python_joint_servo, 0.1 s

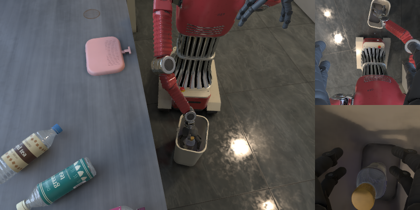R joints 76 2 -126 46 -145 25 17, 627 -24 204, 45 16 -88, -6 -98 -21, 76, tips 19 -46 147, 18 46 146, -18 46 147, -18 -46 146. L joints 163 17 -105 68 -44 109 -37, 537 86 1045, 0 0 -100, 0 -100 0, 126, tips 18 74 147, 18 -74 147, -18 -74 147, -18 74 147. Torso joints 127. Camera 1195 -260 1479, -56 1 -83, -3 100 3
right.servo_j([1.321, 0.031, -2.203, 0.808, -2.533, 0.441, 0.302])
right.gripper.move(0.076)
right.move_thumb(0.019, -0.046, 0.147)
right.move_index(0.018, 0.046, 0.146)
right.move_middle(-0.018, 0.046, 0.147)
right.move_ring(-0.018, -0.046, 0.146)
left.servo_j([2.852, 0.289, -1.832, 1.194, -0.771, 1.903, -0.643])
left.gripper.move(0.126)
left.move_thumb(0.018, 0.074, 0.147)
left.move_index(0.018, -0.074, 0.147)
left.move_middle(-0.018, -0.074, 0.147)
left.move_ring(-0.018, 0.074, 0.147)
torso.move(0.127)

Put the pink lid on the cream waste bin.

right.servo_j([1.449, 0.111, -2.163, 0.967, -2.228, 0.468, 0.115])
right.move_middle(-0.018, 0.045, 0.147)
right.move_ring(-0.018, -0.047, 0.146)
left.servo_j([2.851, 0.290, -1.832, 1.196, -0.771, 1.903, -0.643])
